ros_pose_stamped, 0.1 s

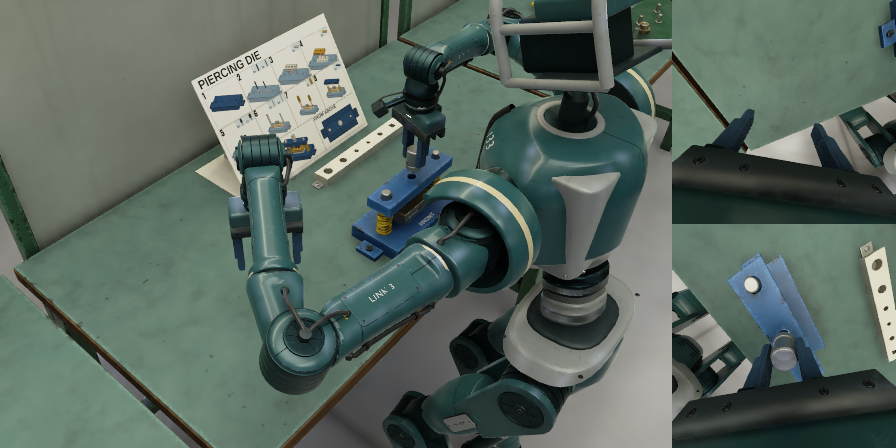R 338 -63 997, 1 0 -100, 96 -29 1, 31. L 330 361 1036, 0 1 -100, -64 -76 -1, 80. Base. Camera -256 884 1834, 47 -56 -68, -76 -65 0
right_pose: {position: {x: 0.3376, y: -0.0633, z: 0.9972}, orientation: {x: 0.804, y: 0.594, z: 0.003, w: 0.001}}
right_gripper: {position: 0.0313}
left_pose: {position: {x: 0.3302, y: 0.3610, z: 1.0361}, orientation: {x: -0.939, y: 0.343, z: -0.001, w: 0.003}}
left_gripper: {position: 0.0799}
base: {forward: 0.0000, left: 0.0000, turn_left: 0.000}

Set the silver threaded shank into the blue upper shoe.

right_pose: {position: {x: 0.3376, y: -0.0633, z: 0.9922}, orientation: {x: 0.783, y: 0.622, z: 0.003, w: 0.001}}
right_gripper: {position: 0.0232}
left_pose: {position: {x: 0.3300, y: 0.3610, z: 1.0362}, orientation: {x: -0.939, y: 0.343, z: -0.001, w: 0.003}}
base: {forward: -0.0002, left: -0.0001, turn_left: 0.000}
